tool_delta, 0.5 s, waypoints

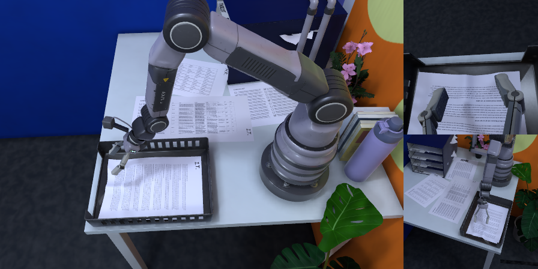R -246 745 455, -64 74 -18, -27 1 96, 56. Camera 857, 0 81 59, 100 0 0

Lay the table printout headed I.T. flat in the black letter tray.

R431584449491500509491
